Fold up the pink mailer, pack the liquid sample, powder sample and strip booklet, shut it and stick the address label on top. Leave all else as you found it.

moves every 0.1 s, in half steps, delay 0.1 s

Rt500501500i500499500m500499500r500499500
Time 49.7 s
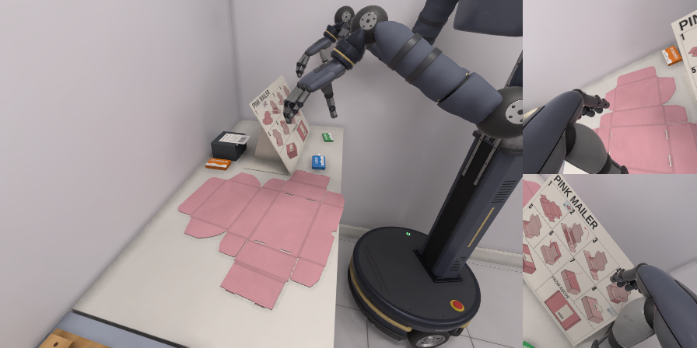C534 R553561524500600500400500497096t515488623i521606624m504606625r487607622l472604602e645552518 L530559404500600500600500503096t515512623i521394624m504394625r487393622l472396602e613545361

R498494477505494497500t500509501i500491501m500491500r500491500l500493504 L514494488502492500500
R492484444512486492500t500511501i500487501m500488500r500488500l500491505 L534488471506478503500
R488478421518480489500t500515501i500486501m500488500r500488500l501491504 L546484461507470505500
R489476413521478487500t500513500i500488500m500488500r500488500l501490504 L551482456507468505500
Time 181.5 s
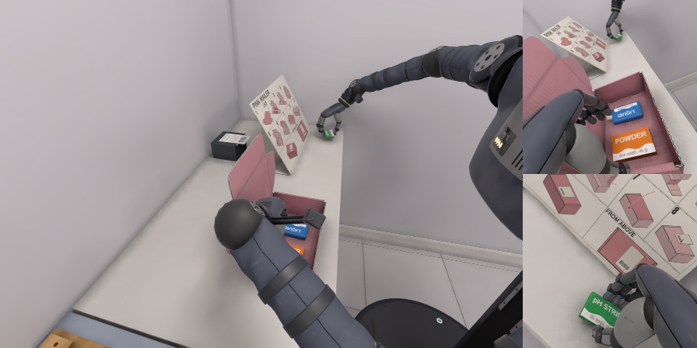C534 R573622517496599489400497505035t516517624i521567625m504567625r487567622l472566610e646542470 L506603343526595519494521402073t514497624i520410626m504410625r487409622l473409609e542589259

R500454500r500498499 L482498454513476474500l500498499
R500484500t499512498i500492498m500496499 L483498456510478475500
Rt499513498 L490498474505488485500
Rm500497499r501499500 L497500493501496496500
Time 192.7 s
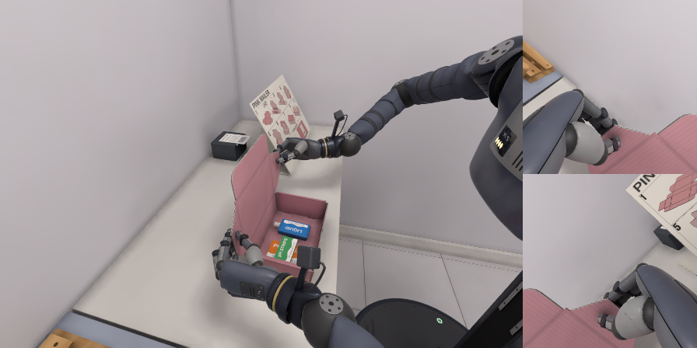C534 R508591406419514443442500582002t515536625i521554626m504552626r487552622l472555609e618570462 L483592333471514595596500529000t515462624i524449626m504448624r487450622l473451609e553573225

R517498471500536500500t503522491i499484494m501493496r501495497l501499499 L528498511500462500500i495515493r501504498
R514496468498534502500t503525489r501495498l502498499 L529498517500464500500
R508498465498534502500m500494497r501497499 L529498521500466500500
R504498464498532502500i498486494m500493497l501500500 L528496525502470500500
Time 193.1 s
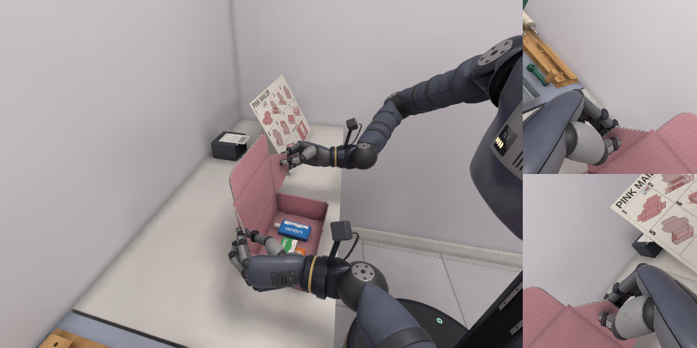C534 R512591402407515466466500594000t516538624i522550626m504550625r488550622l473552609e611580454 L489591334447515583584500554000t516462624i525449626m504449623r488450621l473451609e553582233

R503496462500530502500r501496498 L524496527502472500500t502477490i494516493r500503499
R498498463500526502500r500497499l499500500 L519498530502474502500
R494498464498522502500e456536441 L517498531502478502500
R492496468498516502500e464530449 L515498531500484500500
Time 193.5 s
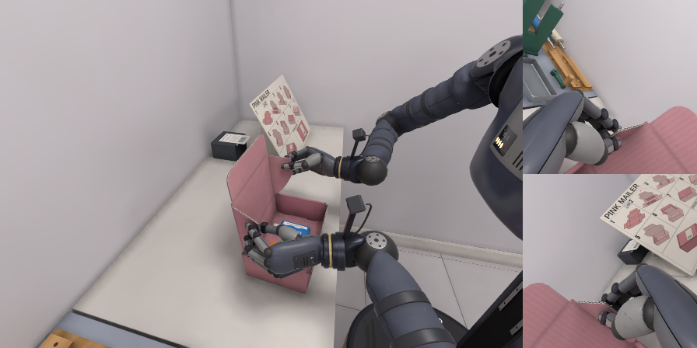C534 R512591396402515487487500599000t517537624i524550626m504549625r488548621l473551609e602590442 L493591338430514570571500571000t516462624i524449626m504449623r488451621l473451609e554593247

R489498472500510502500e478528453 L511498530500490500500
R488498476500506502500e489526459 L508498526502494500500
R490498478498504502500i495485493m501494497e494522464 L506500523502498500500i495518492m501504499
R491498480e496516475 L504500521
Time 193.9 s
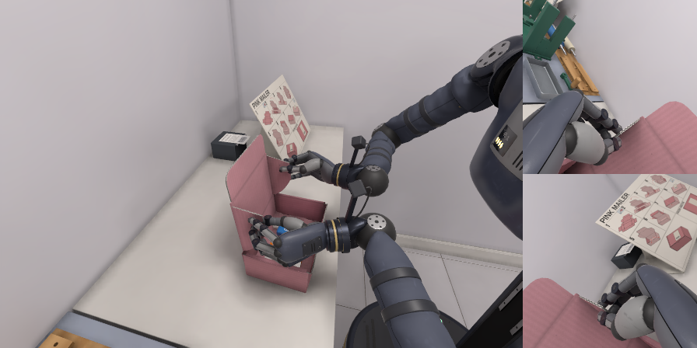C534 R511591393401515497497499600000t517537624i525551626m504551625r488548621l472551609e599595434 L494591341423514562563500578000t516462624i524447626m504447624r487450621l473451609e554597255

hold
Ri495482492m501491496 L501500516502506500500i499519492m500507497
hold
hold
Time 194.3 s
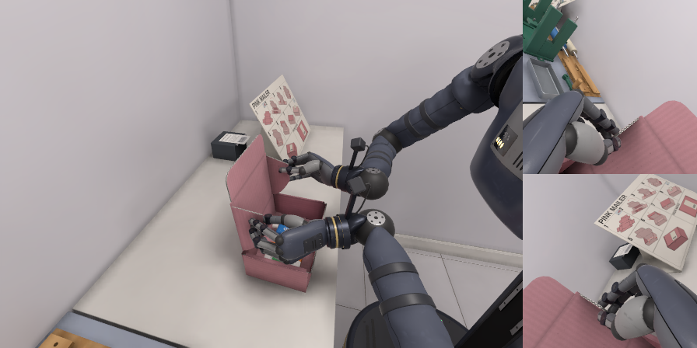C534 R511591392401515499499500600000t517537624i523552626m505552626r487549622l472551609e599596433 L494591342422514561562501579001t515462624i520446627m504446625r487449622l473451609e554597256

Rt501522491i497483492 L500502512502508498500t502478491i500517493
R490498490t500511497i499492497m500495498r500498499 L487502506502518498500t501489496i500509497m500503498r501502499
R487498494498490502500t501500500i499500500m499500500r500501500 L472500497502528500500t499500500i499500500m500499500r500499500
R502496498500478502500t500499500i498501500m500502500r500502500l500502500 L483496483502534500500t499501500i497499500m500498500r500498500l500498500
